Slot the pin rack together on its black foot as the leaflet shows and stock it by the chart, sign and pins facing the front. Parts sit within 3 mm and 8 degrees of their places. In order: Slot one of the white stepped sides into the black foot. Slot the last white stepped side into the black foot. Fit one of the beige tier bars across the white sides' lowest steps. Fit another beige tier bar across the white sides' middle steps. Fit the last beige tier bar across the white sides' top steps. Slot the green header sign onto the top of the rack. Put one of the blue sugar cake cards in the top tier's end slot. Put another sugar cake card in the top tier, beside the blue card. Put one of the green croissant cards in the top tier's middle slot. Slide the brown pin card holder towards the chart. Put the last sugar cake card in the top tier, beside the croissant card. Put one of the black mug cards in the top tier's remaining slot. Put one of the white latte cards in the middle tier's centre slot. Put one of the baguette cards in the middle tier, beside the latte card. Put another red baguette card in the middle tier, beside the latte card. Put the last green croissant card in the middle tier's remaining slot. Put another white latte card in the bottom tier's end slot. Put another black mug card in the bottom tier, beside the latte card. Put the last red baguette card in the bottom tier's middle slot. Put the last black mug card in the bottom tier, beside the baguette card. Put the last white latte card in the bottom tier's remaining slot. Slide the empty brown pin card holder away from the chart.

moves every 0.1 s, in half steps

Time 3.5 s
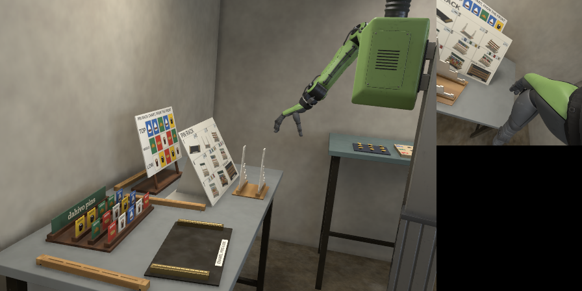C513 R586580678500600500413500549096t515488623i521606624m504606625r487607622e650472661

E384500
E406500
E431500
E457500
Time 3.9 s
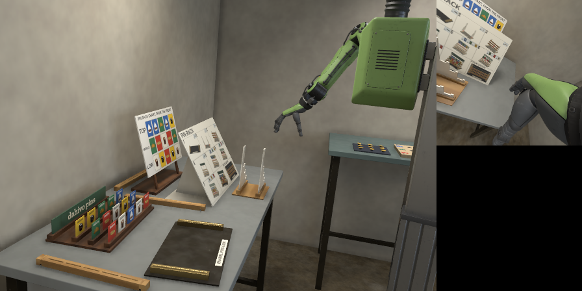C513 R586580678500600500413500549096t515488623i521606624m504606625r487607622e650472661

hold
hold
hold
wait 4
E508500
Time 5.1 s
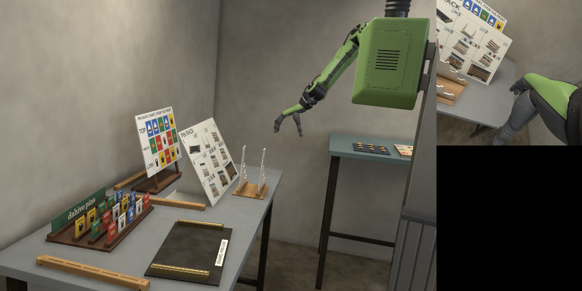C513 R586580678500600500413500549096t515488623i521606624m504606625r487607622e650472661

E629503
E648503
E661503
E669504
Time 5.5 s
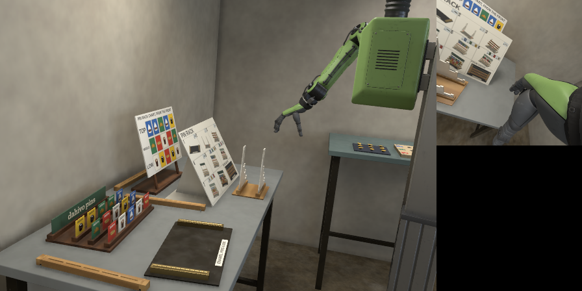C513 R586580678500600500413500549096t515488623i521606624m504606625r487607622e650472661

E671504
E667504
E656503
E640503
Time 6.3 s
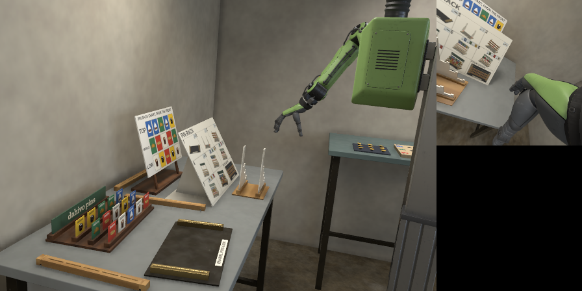C513 R586580678500600500413500549096t515488623i521606624m504606625r487607622e650472661

hold
hold
hold
hold
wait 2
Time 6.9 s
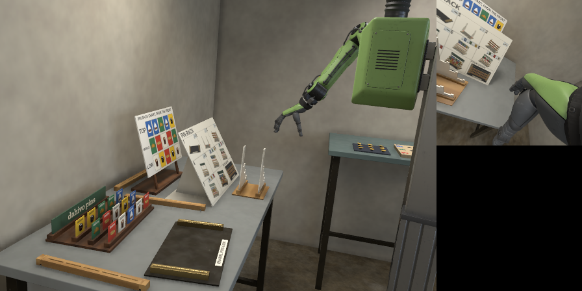C513 R586580678500600500413500549096t515488623i521606624m504606625r487607622e650472661

R511506499499510504500t500505501i500495501m500494500r500494500
R523510498498520508500t500512501i500488501m500488500r500488500
R532514496495526511500t500512501i500486501m500488500r500488500
R536516495495530511500t500512500i500489500m500488500r500488500
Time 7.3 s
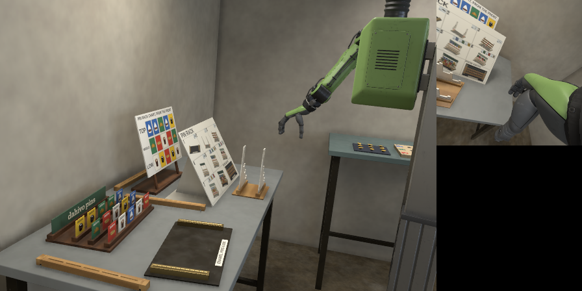C513 R590582678495600498420497559080t515499624i521593626m504595625r488595622e657476661

R536518495495534511500t500512500i500489500m500488500r500488500
R533516494494534513500t500512500i500489500m500488500r500488500
R532516496494532513500t500512500i500489500m500488500r500488500
R533518494494532513500t500511500i500490500m500489500r500490500
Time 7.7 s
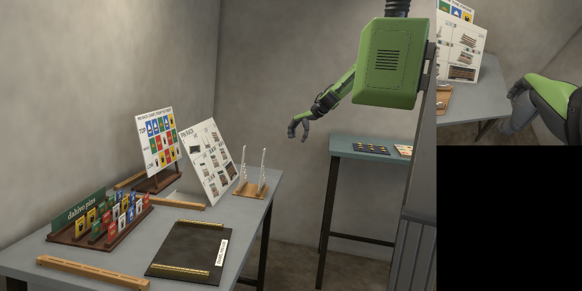C513 R597586677484599497438493578051t515513625i521579626m504580625r488580622e671486658

R532518496496532514500t500508499i500495499m500498499r500495500
R528518497496532514500t500499500i500497500m500498500r500497500
R526518495496532514500t500503500i500496500m500498500
R524520496497534512500t501517497i500489498m500493499
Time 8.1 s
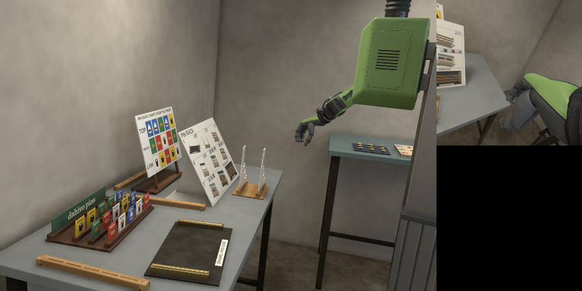C513 R603590676474597499459490591040t515519624i521573625m504575625r488574622e684500651

R522520496497534510500t500505500i500498500m500499500
R520522495497534510500t500496501i500504501
R518524495495534509500m500502501
R516526494496534507500i500503500
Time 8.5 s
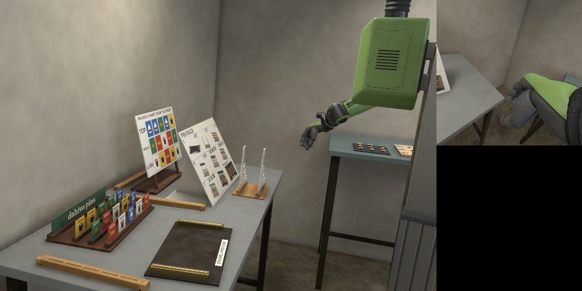C513 R608594675467594504485491598035t515522625i521572626m504573625r488574622e692516640

R516526494495534505500t500498500
R514526493495536503500
R514526493494536500500
R512526493494534500500
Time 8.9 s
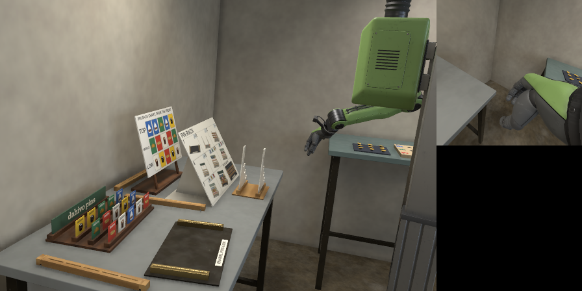C513 R611600674466594509512495599037t515521625i521573625m504573626r488574622e693531630

R512524493492534500500
R511526490492534498500
R511526490491534495500
R513524491491534495500
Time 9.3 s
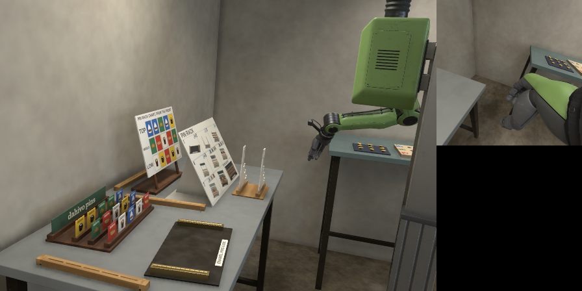C513 R614606672470595511537501593037t515521625i521573625m504573626r488574622e688543622

R513524489491534495500
R511524489489534495500
R509522488489534493500
R510522486489532493500
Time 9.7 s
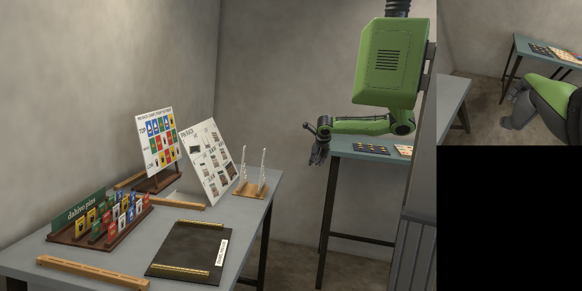C513 R617611670477597510559506580037t515521625i521573625m504573626r488574622e681552617

R512522487489532493500
R513522489490534491500
R512520487490534491500
R510520486490532491500
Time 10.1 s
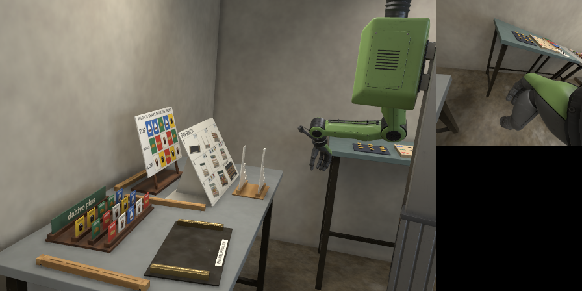C513 R620616667485599508578507562037t515521625i521573625m504573626r488574622e673558614

R510520484490532489500
R512520485490532489500
R513520483492534490500
R511518482493532488500
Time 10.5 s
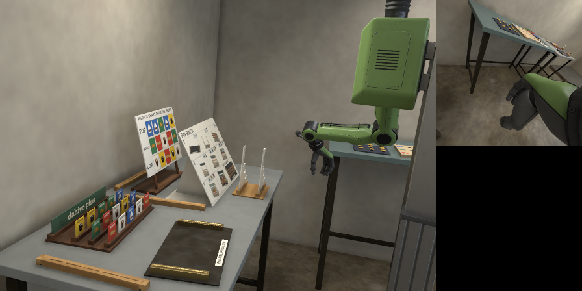C513 R622621663494600504591504541037t515521625i521573625m504573626r488574622e665562613

R509514484494528490500
R506512485496522491500
R505506491497512495500
hold
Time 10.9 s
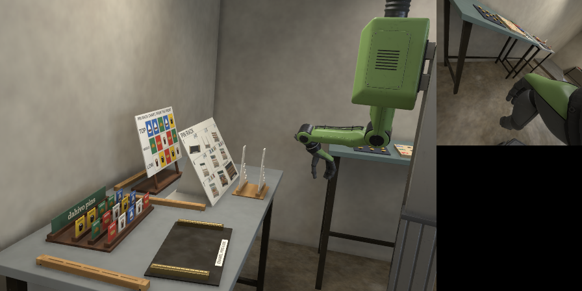C513 R624624660501600501597499525037t515521625i521573625m504573626r488574622e660563612

hold
hold
R500500500 B498500503
B492500512
B484500526
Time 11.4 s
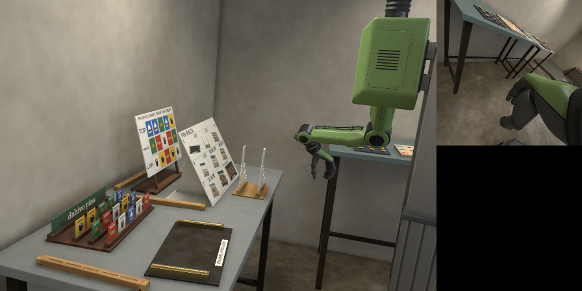C513 R623624659501600501596499527037t515521625i521573625m504573626r488574622e660563612

B476499540
R501498496 B469499552
B463498561
B459497568
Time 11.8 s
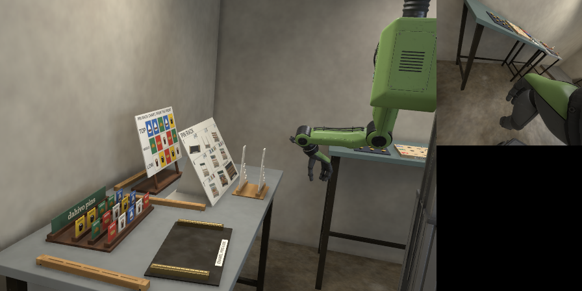C513 R616624650501600501591499541037t515521625i521573625m504573626r488574622e659563609

B456497572
B454497572
B454497573
B457497570
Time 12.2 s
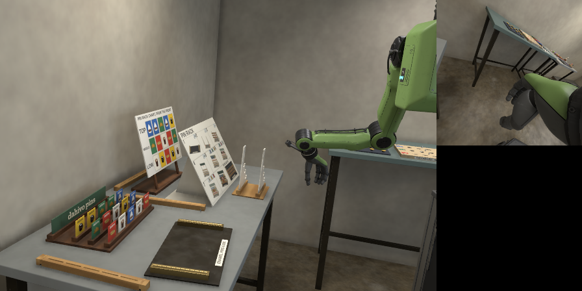C513 R609624635500600501580499560037t515521625i521573625m504573626r488574622e660563605

B461497564
B466498555
B472498544
R499500501 B480499532
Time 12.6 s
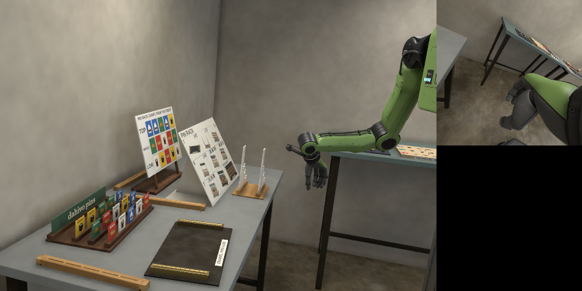C513 R605623623500600501568499573037t515521625i521573625m504573626r488574622e661563601

B488499518
B497499508
R497502500 B507500510
B518500522
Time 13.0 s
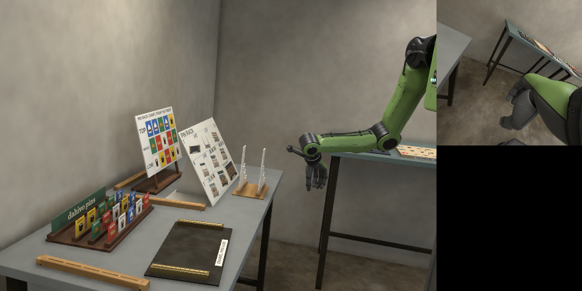C513 R604623620500600501566499576037t515521625i521573625m504573626r488574622e659563601

B529500538
B538501551
B546502563
R496500498 B552503570
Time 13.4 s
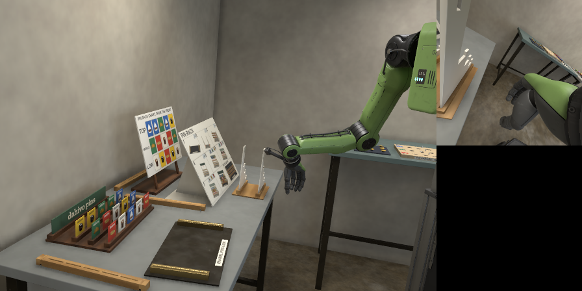C513 R576624606500600501555499584037t515521625i521573625m504573626r488574622e634563594

B557504574
B559504577
B559504576
B557504574
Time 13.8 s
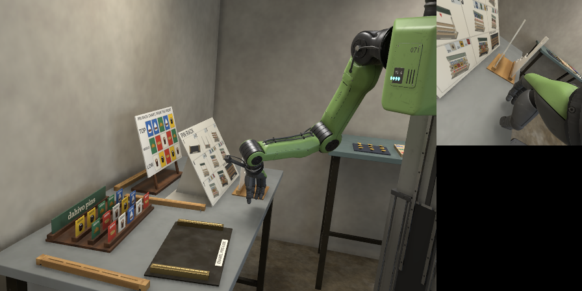C513 R535624574500600501535499594037t515521625i521573625m504573626r488574622e594563576

B553504568
B546503559
B538503548
B529502536
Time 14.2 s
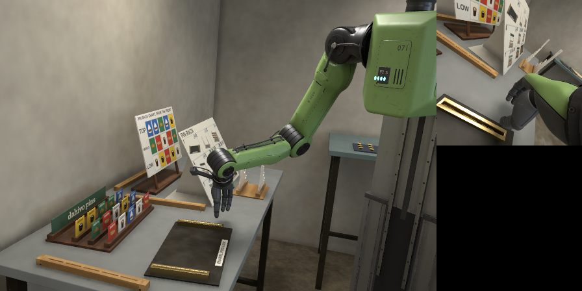C513 R507624542500600501517499599037t515521625i521573625m504573626r488574622e565563555

B518501521
B507501507
R505498505
hold
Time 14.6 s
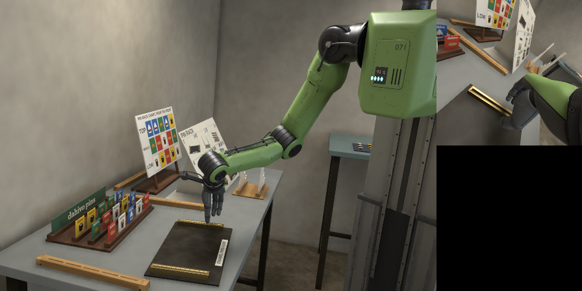C513 R502624535500600501513499599037t515521625i521573625m504573626r488574622e559563550

R502500500500500500500
hold
hold
hold
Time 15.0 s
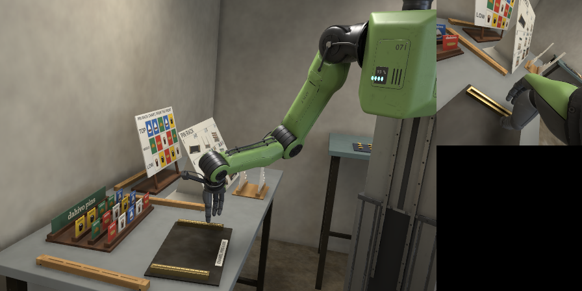C513 R502624535500600501513499599037t515521625i521573625m504573626r488574622e560563550

hold
B500500500 E499500
E488500
E466501
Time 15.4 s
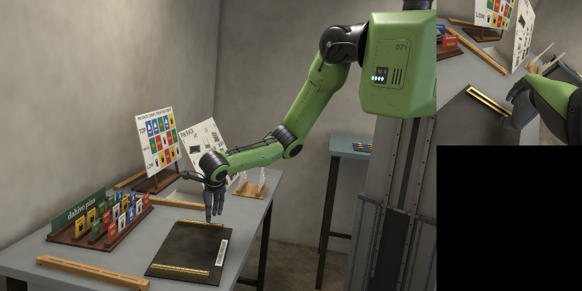C513 R502624535500600501513499599037t515521625i521573625m504573626r488574622e560563550

E438501
E409501
E382502
E360502
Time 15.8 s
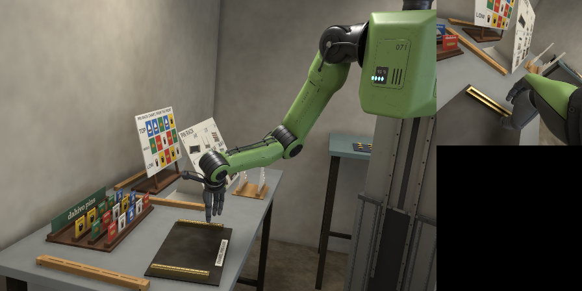C513 R502624535500600501513499599037t515521625i521573625m504573626r488574622e560563550

E345502
E335502
E333502
E338502
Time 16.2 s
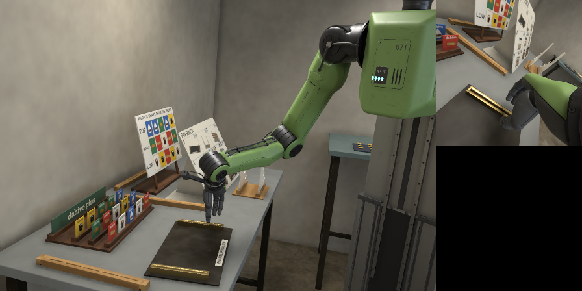C513 R502624535500600501513499599037t515521625i521573625m504573626r488574622e560563550

E349502
E367502
E391502
E420501
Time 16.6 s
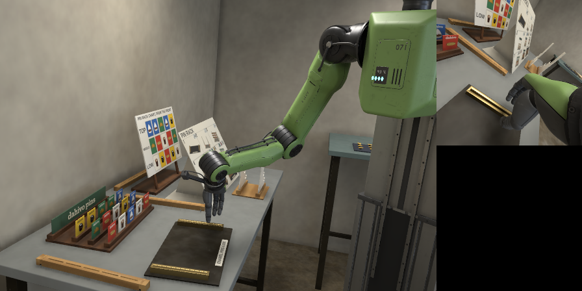C513 R502624535500600501513499599037t515521625i521573625m504573626r488574622e560563550

E451501
hold
hold
hold
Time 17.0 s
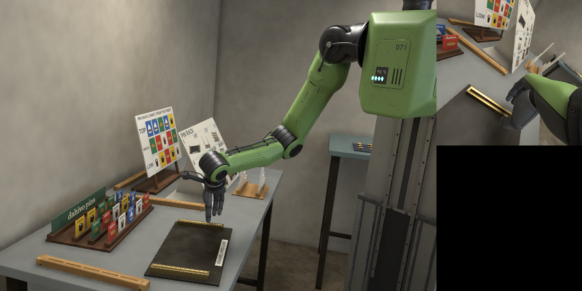C513 R502624535500600501513499599037t515521625i521573625m504573626r488574622e560563550

hold
hold
hold
R481504506
R464510512
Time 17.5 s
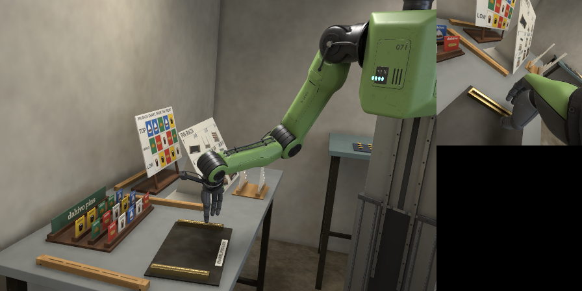C513 R500624536500600501513499599037t515521625i521573625m504573626r488574622e559563549

R464522512
R474534511497502499500
R485536506
R497532503
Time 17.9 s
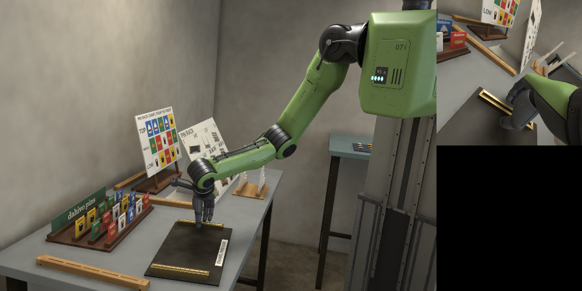C513 R495631538501600500514500599037t515521625i521573625m504573626r488574622e554563546

R503518501498500501500
hold
hold
hold
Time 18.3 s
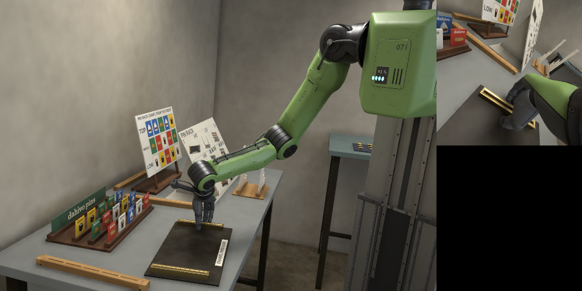C513 R495632538500600499514501599036t515522624i521573625m504573626r488574622e554563545

Rt500501500i500492501m500490500r500490500
R502504504t499516500
Rt498516500i500490500m500491500
Rt497515499i500491498m500488497
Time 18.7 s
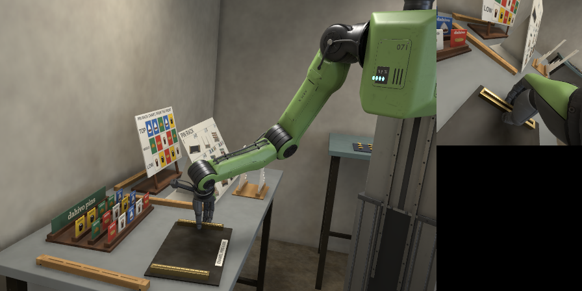C513 R495632538500600499514501599021t514532625i521566627m504569627r488564622e554563545

Rt498506499i500487497m500487497
Rt500501500
Rt501501500
Rt503501500m501490497
